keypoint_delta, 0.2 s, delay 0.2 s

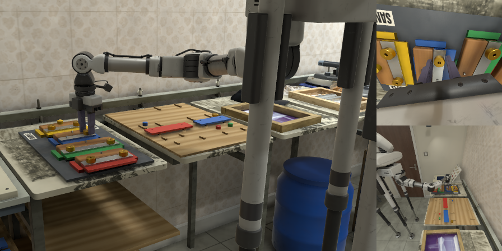R -326 428 1333, 0 100 0, 81 0 -59, 33. Base. Camera 478, 1 29 96, 100 -3 0

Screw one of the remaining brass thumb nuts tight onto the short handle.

R500500499492500454508500548
